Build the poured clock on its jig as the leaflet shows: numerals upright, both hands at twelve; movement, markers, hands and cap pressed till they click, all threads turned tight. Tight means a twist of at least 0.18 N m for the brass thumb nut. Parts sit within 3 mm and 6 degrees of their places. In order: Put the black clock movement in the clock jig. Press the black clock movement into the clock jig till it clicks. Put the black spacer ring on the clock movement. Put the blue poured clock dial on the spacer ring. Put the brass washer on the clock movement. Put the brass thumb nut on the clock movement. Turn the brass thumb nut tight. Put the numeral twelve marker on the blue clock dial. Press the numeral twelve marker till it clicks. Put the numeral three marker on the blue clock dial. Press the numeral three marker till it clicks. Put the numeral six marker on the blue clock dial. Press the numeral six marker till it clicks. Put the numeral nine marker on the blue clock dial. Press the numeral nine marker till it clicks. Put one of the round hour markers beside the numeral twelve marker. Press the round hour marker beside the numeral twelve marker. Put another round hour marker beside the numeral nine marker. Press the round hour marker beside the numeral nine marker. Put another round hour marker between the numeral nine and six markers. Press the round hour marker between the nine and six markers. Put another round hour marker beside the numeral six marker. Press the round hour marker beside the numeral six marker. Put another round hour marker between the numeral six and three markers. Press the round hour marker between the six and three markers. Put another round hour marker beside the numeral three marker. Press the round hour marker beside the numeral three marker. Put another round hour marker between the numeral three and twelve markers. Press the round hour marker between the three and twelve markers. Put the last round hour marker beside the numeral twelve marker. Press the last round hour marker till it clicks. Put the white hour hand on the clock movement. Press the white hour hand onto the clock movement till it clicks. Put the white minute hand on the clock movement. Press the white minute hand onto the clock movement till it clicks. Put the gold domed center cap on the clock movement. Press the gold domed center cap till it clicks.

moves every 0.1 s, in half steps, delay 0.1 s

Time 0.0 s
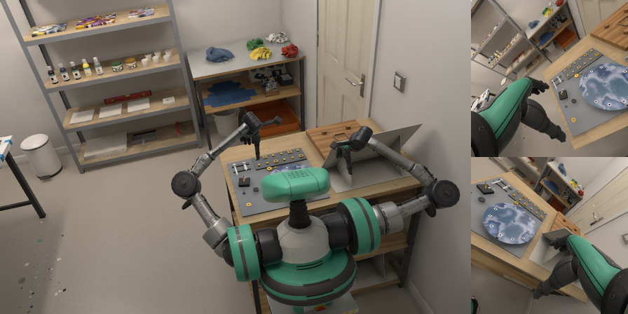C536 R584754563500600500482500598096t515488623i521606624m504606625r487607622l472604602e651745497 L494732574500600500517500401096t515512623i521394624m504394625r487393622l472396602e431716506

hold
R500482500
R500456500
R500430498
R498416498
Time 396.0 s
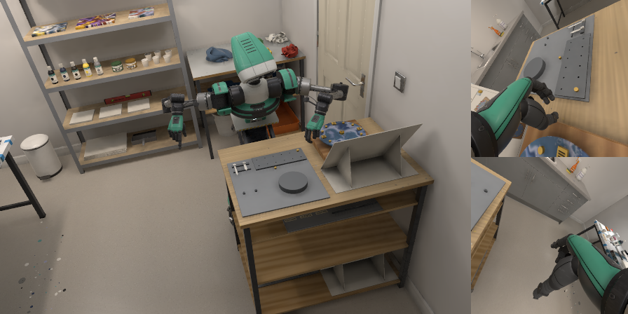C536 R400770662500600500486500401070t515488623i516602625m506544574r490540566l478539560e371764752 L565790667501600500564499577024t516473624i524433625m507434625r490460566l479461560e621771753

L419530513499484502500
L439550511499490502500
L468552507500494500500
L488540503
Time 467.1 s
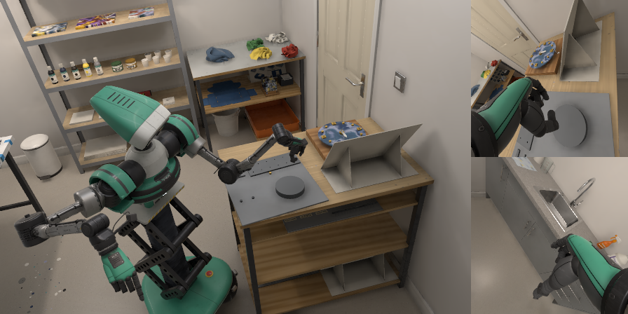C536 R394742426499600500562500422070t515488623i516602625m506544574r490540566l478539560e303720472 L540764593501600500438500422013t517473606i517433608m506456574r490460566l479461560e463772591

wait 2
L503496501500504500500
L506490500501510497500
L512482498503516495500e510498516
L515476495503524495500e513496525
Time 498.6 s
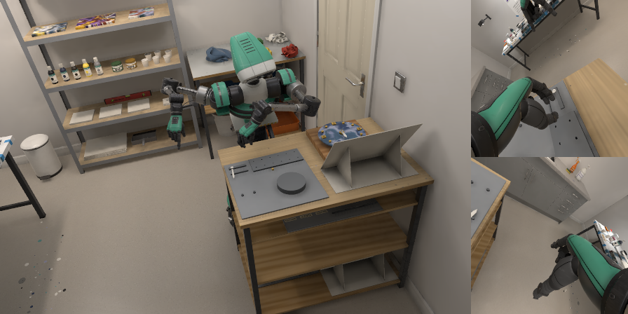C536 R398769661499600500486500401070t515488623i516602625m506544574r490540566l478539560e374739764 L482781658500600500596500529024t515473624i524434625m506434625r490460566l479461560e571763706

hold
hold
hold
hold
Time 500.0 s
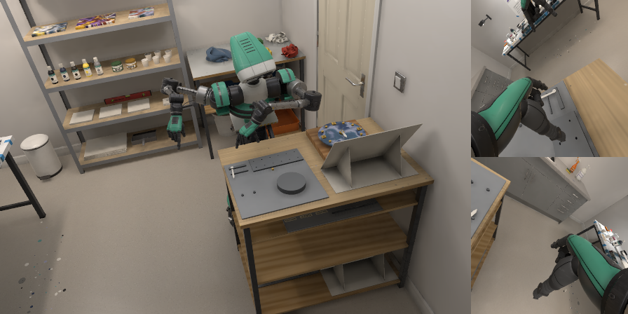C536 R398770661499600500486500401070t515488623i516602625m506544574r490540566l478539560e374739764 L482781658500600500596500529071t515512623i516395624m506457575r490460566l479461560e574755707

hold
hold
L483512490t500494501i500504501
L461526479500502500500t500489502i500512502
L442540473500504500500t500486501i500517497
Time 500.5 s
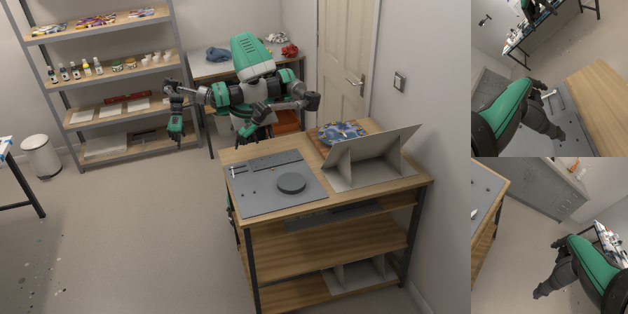C536 R398769661499600500486500401070t515488623i516602625m506544574r490540566l478539560e374739764 L480783656499600500596501529067t515509624i515397624m506457574r490460566l479461560e573756706

L434546467500504500500t500488496i500514494e427510481
L429548464500504500500t500490492i500511487e422500487
L430548465t501489485i501511486e418488490
L443550471498502499500t501490486i501511490e432492499
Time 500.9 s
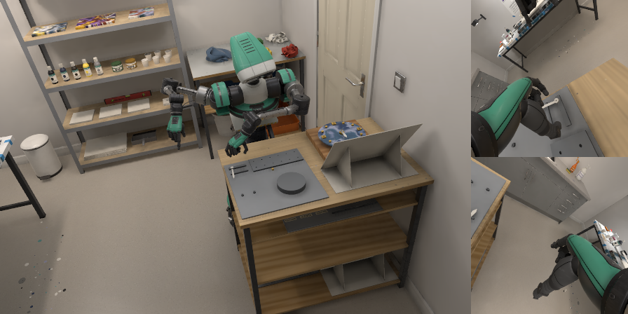C536 R398770661499600500486500401070t515488623i516602625m506544574r490540566l478539560e374739764 L466792650500600501597500526039t515492619i516418615m506457574r490460566l479461560e558758703

L459554479497502501500t501488490i501510495e450510498
L477546487t501488496i501506499
L494538495t501492499i501505500
L501520498t501493499i501505500
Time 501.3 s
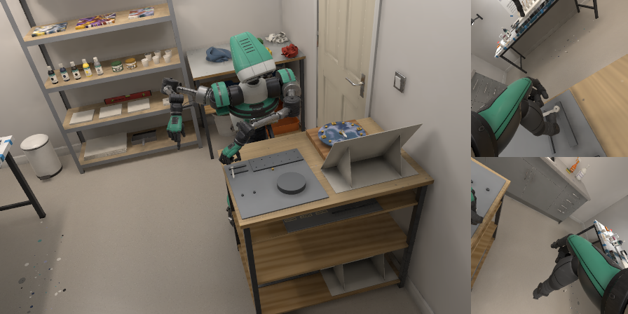C536 R398770661499600500486500401070t515488623i516602625m506544574r490540566l478539560e374739764 L458803646500600500597500525019t517477607i517430607m506457574r490460566l479461560e547759703

L502508501t499503499i500502499
L499502502t499505500i500502500
Lt500499500
Lt501497501
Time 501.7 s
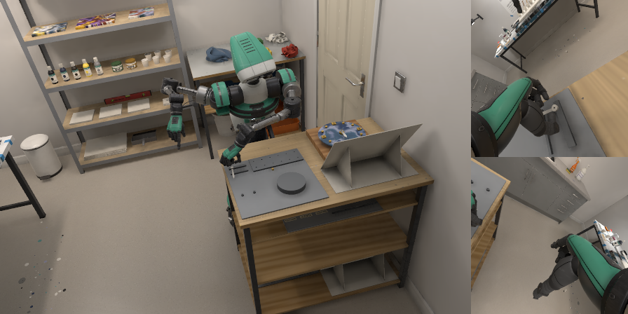C536 R398770661499600500486500401070t515488623i516602625m506544574r490540566l478539560e374739764 L458805646500600500597500525018t516478606i517433607m506457574r490460566l479461560e547760703

Lt501496500
Lt500499499i500503499
Lt500495498i501506498m500500497r500500498l500500498
Lt499500500i500501500m500500499r499500500l501500500
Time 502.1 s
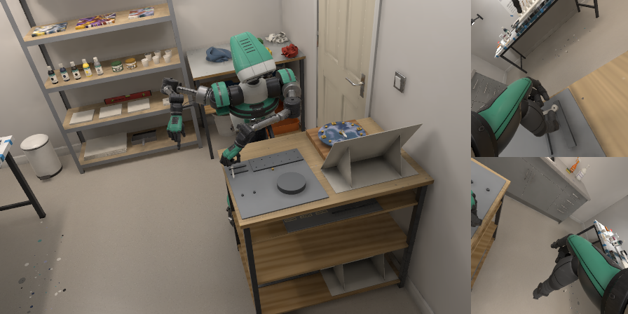C536 R398770661499600500486500401070t515488623i516602625m506544574r490540566l478539560e374739764 L458805646500600500597500525012t517474606i518435607m506457574r490460566l479461559e547760703

Lt500499501i500498501m500500501r500500501l500500501
Lr500500501l500500501
L500504500
L502508501
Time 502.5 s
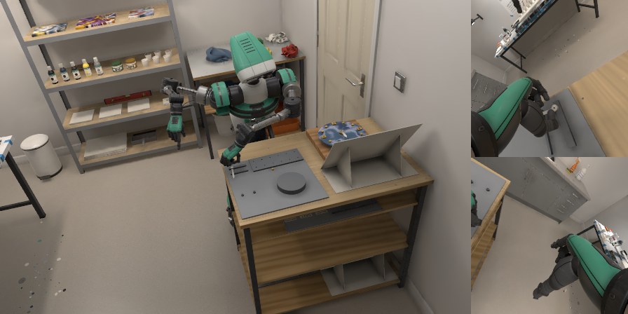C536 R398770661499600500486500401070t515488623i516602625m506544574r490540566l478539560e374739764 L458805646500600500597500525011t517472607i518435608m506457574r490460566l478461560e547760703

L502510501
L502510501
L500510500
L500510500
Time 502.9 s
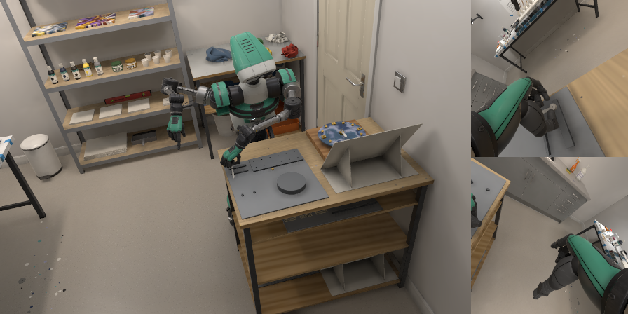C536 R398770661499600500486500401070t515488623i516602625m506544574r490540566l478539560e374739764 L459807646500600500597500525011t517472607i518435608m506457574r490460566l478461560e547761703

L499508502
L499508502
L500510500
L502510501
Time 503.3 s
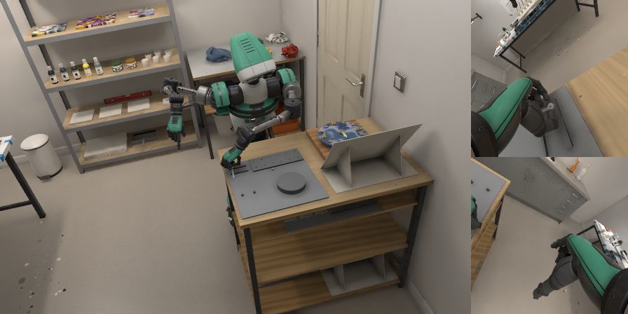C536 R398770661499600500486500401070t515488623i516602625m506544574r490540566l478539560e374739764 L459809646500600500597500525011t517472607i518435608m506457574r490460566l478461560e547763703

L502508501
L500506500
L500506500
L499506502
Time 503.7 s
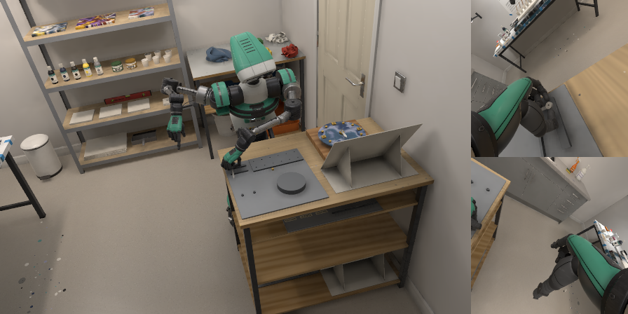C536 R398770661499600500486500401070t515488623i516602625m506544574r490540566l478539560e374739764 L459811646500600500597500525011t517472607i518435608m506457574r490460566l478461560e548764703

hold
L500498500t500501500
Li499499501
hold
hold
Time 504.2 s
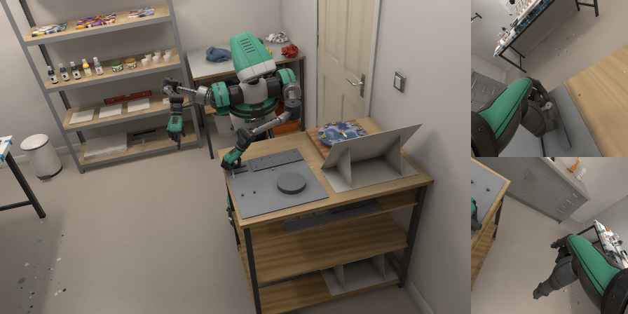C536 R398770661499600500486500401070t515488623i516602625m506544574r490540566l478539560e374739764 L459811646500600500597500525012t517473607i517434608m506457574r490460566l478461560e547764703

Li500499500
hold
Lt500495500i500505500
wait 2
Li501505500
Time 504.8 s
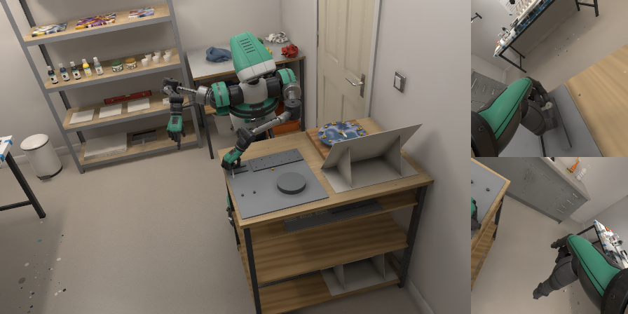C536 R398770661499600500486500401070t515488623i516602625m506544574r490540566l478539560e374739764 L459811646500600500597500525006t517468607i518438608m506457574r490460566l478461560e547764703

Lt500499500i500505500
Li500503500
Lt500500499i500501499m500500499
Lt501497497i501503497m500500497r500500497l500500498
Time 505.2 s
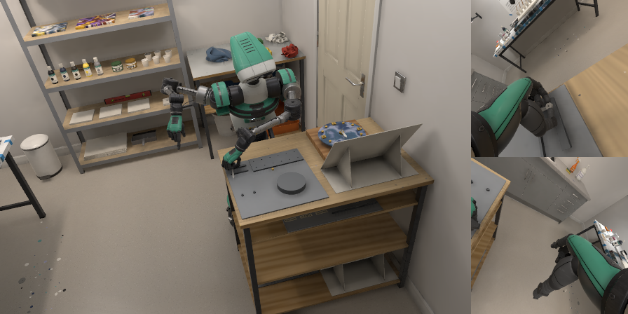C536 R398770661499600500486500401070t515488623i516602625m506544574r490540566l478539560e374739764 L458811646500600500597500525004t517468607i518441608m506457574r490460566l478461560e547764703

Lt501495497i501505497l501500497
Lm500500497r500500497
Lt500495498i501507498m500500497r500500497l501499497
Lt500497499i501505499m500500497r500500497
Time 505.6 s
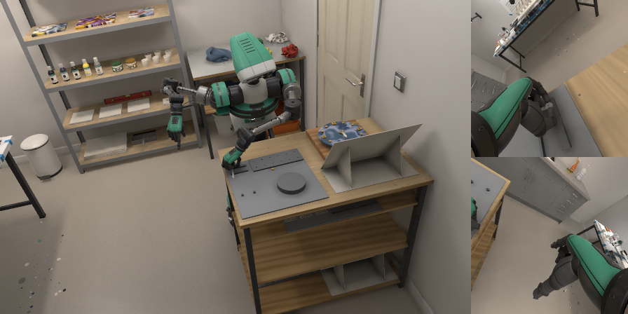C536 R398770661499600500486500401070t515488623i516602625m506544574r490540566l478539560e374739764 L459811646500600500597500525003t518467606i518441608m506457571r490460563l479461557e547764703

Lt500499499i500503499m500500497r500500497l500500498
Lt500498499m500500497r500499498l500499498
Lm500499498
L500496500
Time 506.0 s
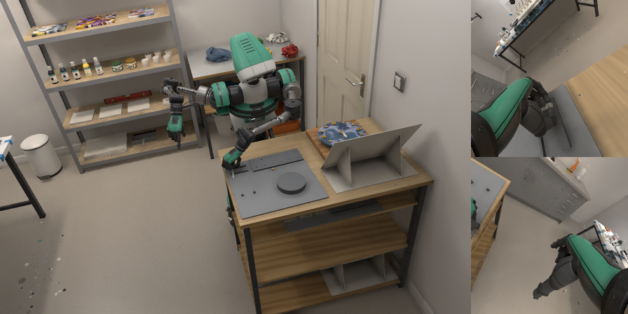C536 R398770661499600500486500401070t515488623i516602625m506544574r490540566l478539560e374739764 L459811646500600500597500525003t517467606i518441608m506456566r490459559l479459553e547764703

L500490500i501504498
L500476500
L501458503r500499499
L501436503
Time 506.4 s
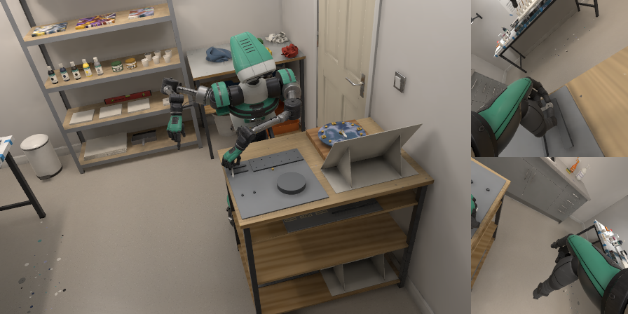C536 R398770661499600500486500401070t515488623i516602625m506544574r490540566l478539560e374739764 L459808646500600500597501525004t517467607i518441608m506456566r490459559l479459553e547763703

L504414502m500500499e496454503
L520408505e515440505
L551420513e554446508
L582450523t500497498l500500499e587476508
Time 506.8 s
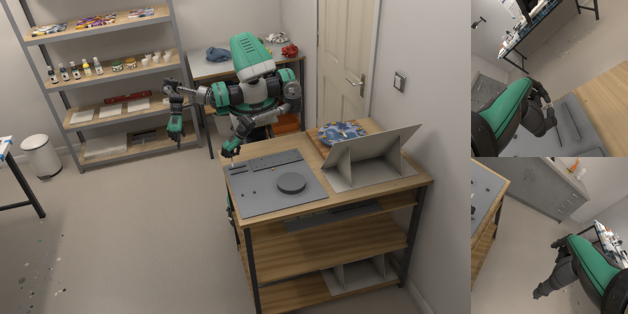C536 R398770661499600500486500401070t515488623i516602625m506544574r490540566l478539560e374738764 L461791647500600499597500525004t517467607i518441608m506456565r490458559l479459553e548754703

L603476526502502501500i501505498m500500499r499499499
L612496529t501496497i501506497r499499498l500499499
L613500531t501495497m500499498l500499499
L612500531e602508537
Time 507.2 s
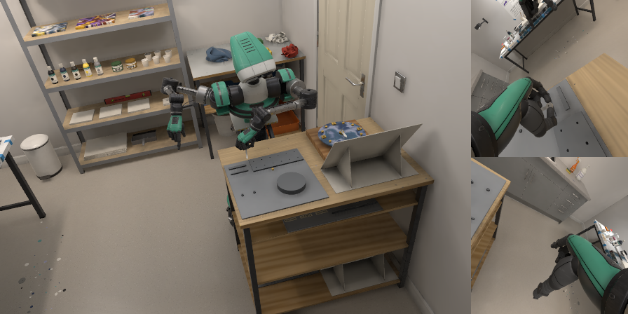C536 R398770661499600500486500401070t515488623i516602625m506544574r490540566l478539560e374738764 L485786653499600499597501524004t518467606i519441608m506455564r490457557l478458552e575752707

L612502531r500500499l500500499e595508543
L613502531503502499500e590510549
L613502531e584514553
L612502531e576516556
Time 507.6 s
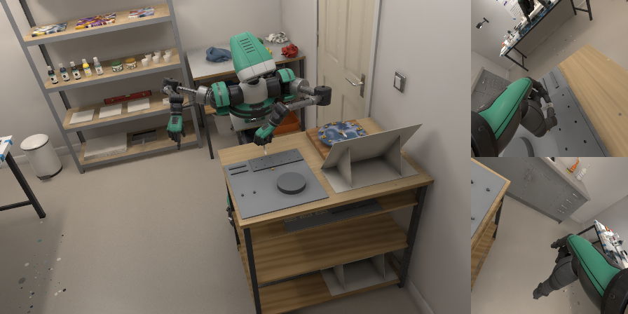C536 R398770661499600500486500401070t515488623i516602625m506544574r490540566l478539560e374739764 L509786659499600499597501524004t518467606i519441608m506455563r490457556l478458551e594754717

L612502531501502498500e569516559
L612500531e563510563
L613502531502502501500e558512565
L612502531502502501500e553512567
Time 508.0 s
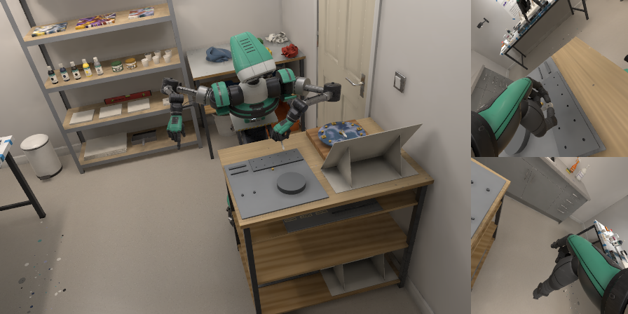C536 R398770661499600500486500401070t515488623i516602625m506544574r490540566l478539560e374739764 L529786664499600499597501523004t518467606i519441608m506455563r490457556l478458551e605756727

L612502529e547512569
L613502531503502499500e540510565
L613502531e534508565
L612502531e528506562
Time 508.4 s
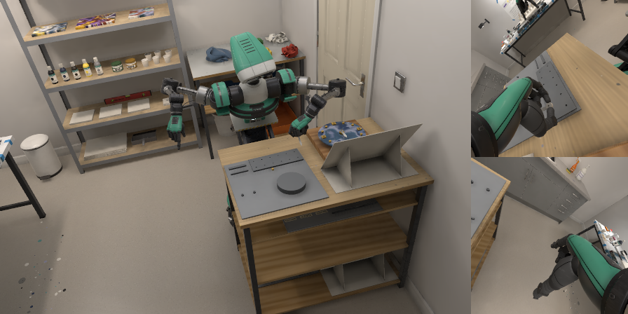C536 R398770661499600500486500401070t515488623i516602625m506544574r490540566l478539560e374739764 L555786670499600500598501522004t518467606i519441608m506455563r490457556l478458551e617759744

L612502529501502498500e523504559
L612504531e519504553
L612500529e515502552
L612502529500502500500
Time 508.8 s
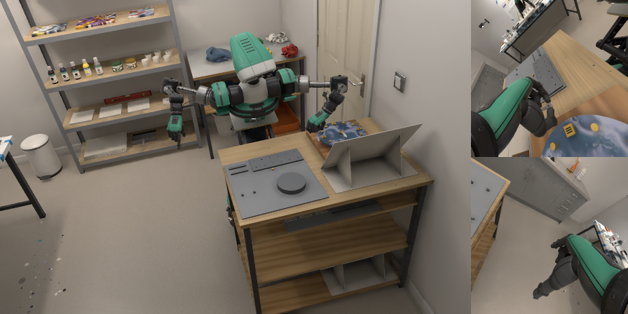C536 R398770661499600500486500401070t515488623i516602625m506544574r490540566l478539560e374738764 L576787676499600500598501521004t518467606i519441608m506455563r490457556l478458551e621760754

L612500531
L609502532
L606504528
L587512521503502499500
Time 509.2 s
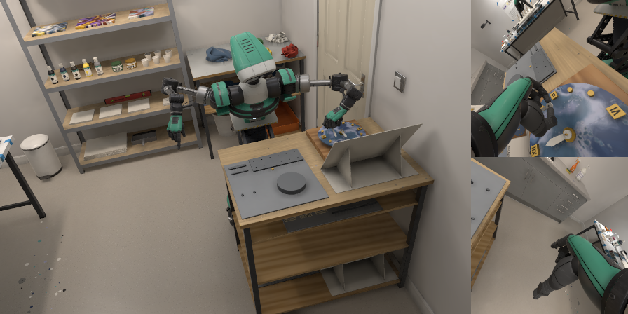C536 R398770661499600500486500401070t515488623i516602625m506544574r490540566l478539560e374739764 L599787681499600499598501521004t518467606i519441608m506455563r490457556l478458551e623761762

L557520516
L527522508
L510514502t500497498i500505497
L504504500t500499499i500503498m500501501l501500501
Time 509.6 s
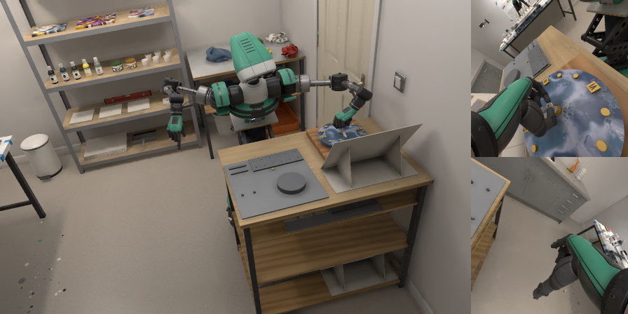C536 R398770661499600500486500401070t515488623i516602625m506544574r490540566l478539560e374739764 L610791684499600500598501520004t518467606i518441608m506455563r490457556l478458551e623761764

Lm500501502r500500502l501501502
Lm500501503r500501502
Lr500501502
hold
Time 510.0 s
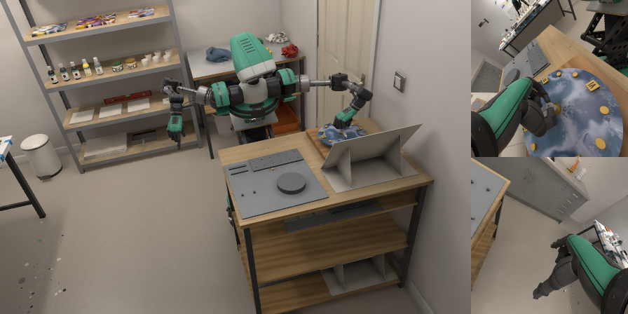C536 R398770661499600500486500401070t515488623i516602625m506544574r490540566l478539560e374739764 L610791684499600500598501520004t518467606i518441608m506456565r490458558l479459553e623761764

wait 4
L497502501
L497504501
hold
L502502501
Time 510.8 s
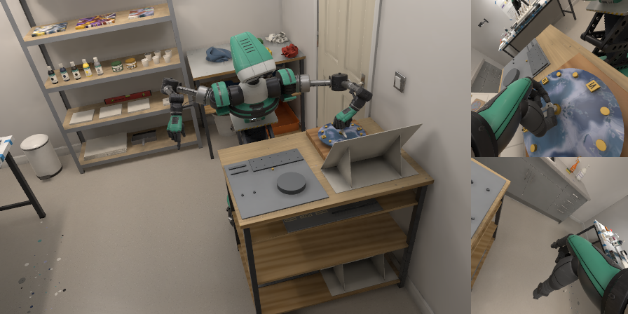C536 R398770661499600500486500401070t515488623i516602625m506544574r490540566l478539560e374739764 L610791684499600500598501520004t518467606i518441608m506456566r490458559l479459553e623762765

L501502503
L499502502
L498502499
L498502499
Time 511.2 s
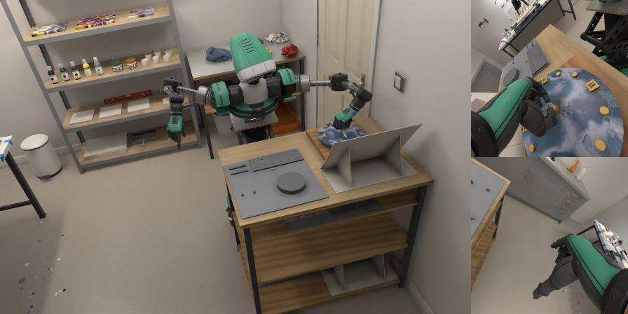C536 R398770661499600500486500401070t515488623i516602625m506544574r490540566l478539560e374739764 L610792684499600500598501520004t518467606i518441608m506456566r490458559l479459553e624762765

hold
L500500500
L502500501
hold
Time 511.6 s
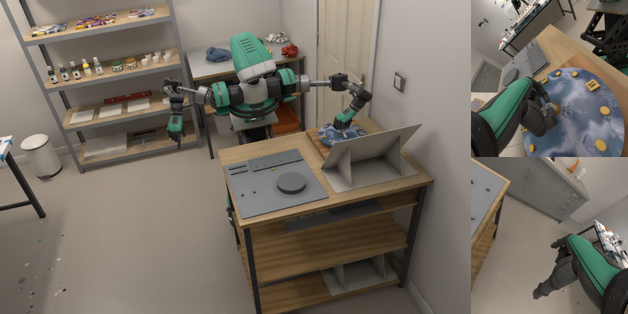C536 R398770661499600500486500401070t515488623i516602625m506544574r490540566l478539560e374739764 L610792684499600500598501520004t518467606i518441608m506456566r490458559l479459553e623762765

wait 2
L499500502
hold
L500502500
L500502500
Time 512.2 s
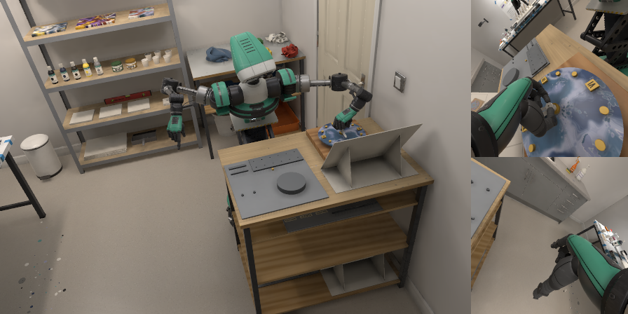C536 R398770661499600500486500401070t515488623i516602625m506544574r490540566l478539560e374739764 L610792684499600500598501520004t518467606i518441608m506456566r490458559l479459553e624762765

L499504502
hold
L498502499
L498504499t500498499i501504499l500500501
